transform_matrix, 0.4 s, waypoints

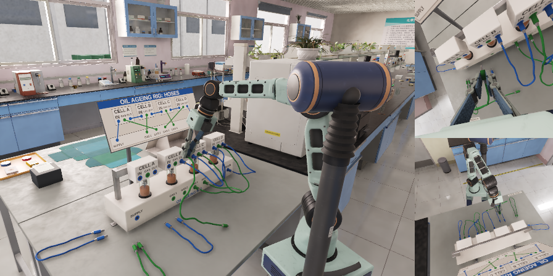R 457 289 307, 23 31 -92, 19 -94 -27, 12. Base. Camera -441 663 727, 83 -43 -34, -45 -89 2
matrix: 0.953 0.195 0.234 0.457 0.118 -0.944 0.308 0.289 0.281 -0.265 -0.922 0.307; gripper: 0.012
base: 0.000 0.000 0.000

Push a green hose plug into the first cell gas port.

matrix: 0.875 0.351 0.334 0.461 0.313 -0.935 0.165 0.374 0.370 -0.040 -0.928 0.250; gripper: 0.006
